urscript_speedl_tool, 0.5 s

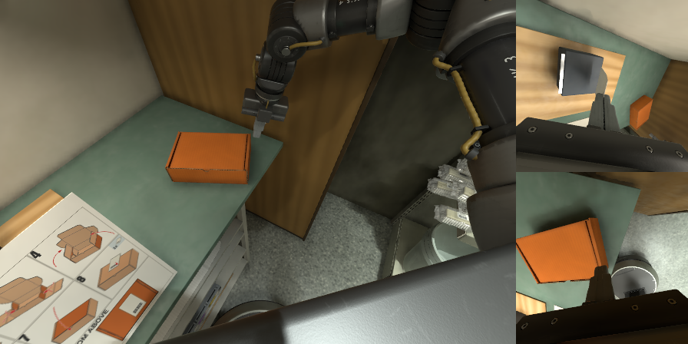R -2 445 480, -21 98 1, 98 21 -4, 0. L -715 395 124, 28 82 50, 40 -57 72, 0. Base. Camera 1389, 0 80 60, 100 0 0

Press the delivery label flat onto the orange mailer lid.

speedl(in_tool([0.000, -0.002, 0.001, 0.00, 0.00, 0.00]), a=5) # right
rq_move(255) # right
speedl(in_tool([0.001, 0.024, -0.015, 0.00, 0.00, 0.00]), a=5) # left
rq_move(255) # left
set_base([0.000, 0.000, 0.000])
